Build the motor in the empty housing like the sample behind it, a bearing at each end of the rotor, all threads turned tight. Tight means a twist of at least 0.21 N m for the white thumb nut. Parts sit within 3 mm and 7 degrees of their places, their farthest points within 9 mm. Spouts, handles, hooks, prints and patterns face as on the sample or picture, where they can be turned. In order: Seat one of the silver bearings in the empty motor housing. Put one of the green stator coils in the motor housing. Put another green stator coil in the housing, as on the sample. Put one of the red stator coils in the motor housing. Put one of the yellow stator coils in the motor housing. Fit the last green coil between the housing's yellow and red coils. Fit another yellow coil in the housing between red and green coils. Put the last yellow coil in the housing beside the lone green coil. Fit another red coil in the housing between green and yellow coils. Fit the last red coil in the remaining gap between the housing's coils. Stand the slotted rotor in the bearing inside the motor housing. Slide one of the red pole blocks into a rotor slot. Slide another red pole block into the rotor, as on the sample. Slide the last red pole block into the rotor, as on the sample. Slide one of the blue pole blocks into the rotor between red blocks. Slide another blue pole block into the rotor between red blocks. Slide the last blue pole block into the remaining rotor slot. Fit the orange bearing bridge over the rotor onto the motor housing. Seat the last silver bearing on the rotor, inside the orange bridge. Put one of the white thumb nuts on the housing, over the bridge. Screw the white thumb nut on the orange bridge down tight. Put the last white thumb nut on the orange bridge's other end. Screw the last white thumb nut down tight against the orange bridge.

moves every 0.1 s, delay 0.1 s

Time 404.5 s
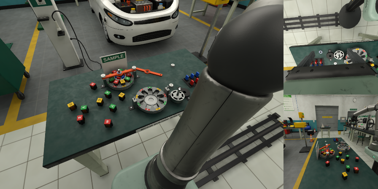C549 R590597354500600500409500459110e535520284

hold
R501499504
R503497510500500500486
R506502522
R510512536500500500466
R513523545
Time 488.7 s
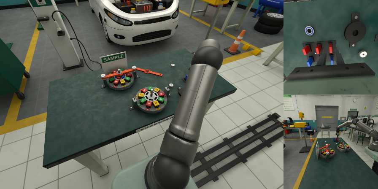C549 R594652420500600500409500460028e557562343

hold
R499504499
R499509499
R500511500
R500510500
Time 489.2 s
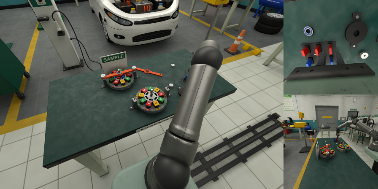C549 R593655419500600500408500460028e557562344

R500507500
R500503500500500500472
hold
R500500500
hold
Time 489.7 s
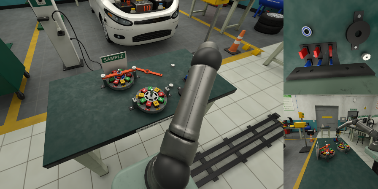C549 R593658419500600500408500460009e557564344

R500499500
R500493500
R500483500
R496470498
R489460495
R476455488
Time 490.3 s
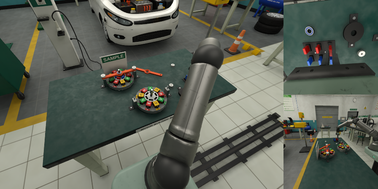C549 R592648419500600500408500460009e556560342

R463455481
R453462476
R448472473
R444481472
R442488471
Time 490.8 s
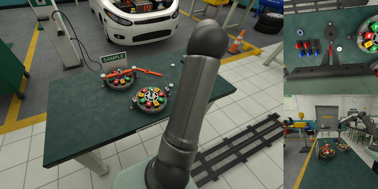C549 R569628407500600501408500460009e543540328

R442495470
R442500470
R442507470
R444515472
R452526476
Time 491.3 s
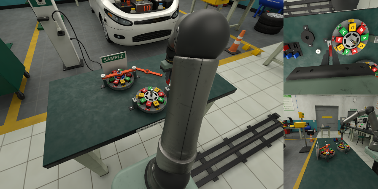C549 R537628390500600500408500460009e529528311

R463532481
R478529489
R491521495
R498511499
hold
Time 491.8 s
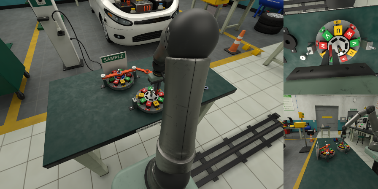C549 R523642383500600500408500460009e524528311

hold
hold
R500505500
R500511501
R500514501500500501500
R500514500
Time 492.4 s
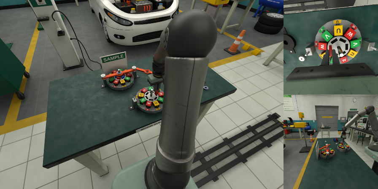C549 R523645383500600500408500460009e524529313

R500515500
R500515500
R500509500
hold
hold
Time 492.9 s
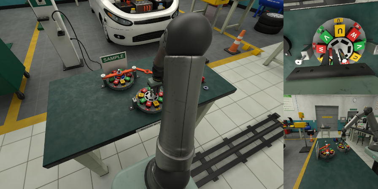C549 R523651383499600500409499460009e524531317

hold
R500501500500500500510
R500501500500500500505
R500499500
R500491500
R502482501
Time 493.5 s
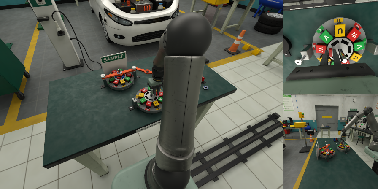C549 R523651383499600500409499460014e524531317

R511474506
R523472511
R539476519
R552482526500500500505
R559489530
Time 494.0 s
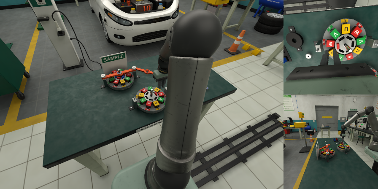C549 R533638388499600500408499460014e528529314

R561494530500501499503
R561499530
R560502530500500500503
R560505529
R560508529501500499503
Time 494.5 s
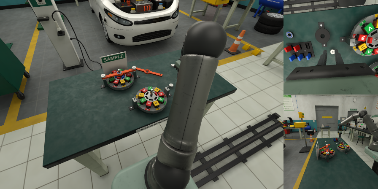C549 R566635405499600499408499460025e541539327

R559512530
R557517529
R552524526500501500500
R543529521
R526527514
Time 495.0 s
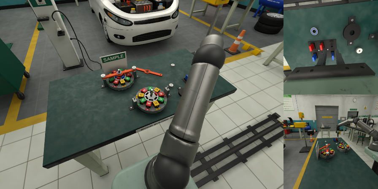C549 R598643420499600499408499461028e558562343

R511520507
R502510503
hold
hold
hold
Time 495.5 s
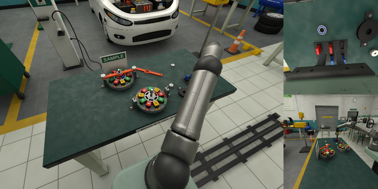C549 R605653424500600500408499461028e563574347

R500505500500499500500
R500509500500498500500
R500511500
R499510500
R499508500
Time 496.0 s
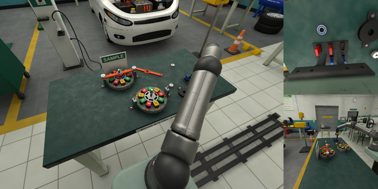C549 R605655424500600500409500459028e563574348

R500504500500500500472
hold
hold
hold
R500499500
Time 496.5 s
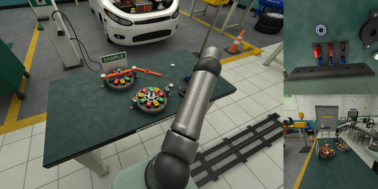C549 R605658424500600500409500459009e563575348

R500493500
R499484500
R495472499500502500500
R489462496500504500500
R476456490500507500500
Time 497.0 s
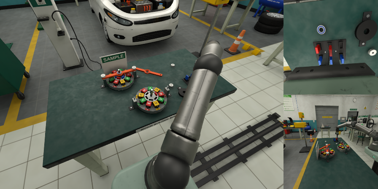C549 R603649424500600500408500461009e562572346

R463456484500511500500
R453462481500515500500
R448470479499517500500
R444476477499517500500
R443481476500517500500
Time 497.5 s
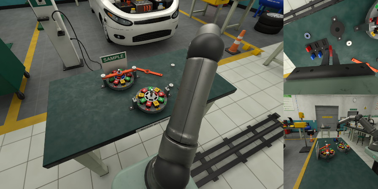C549 R580628414500600500401500486009e547548335

R442485476500518500500
R442488477499518501500
R441491477499518501500
R441494476500519500500
R441496475500519500500
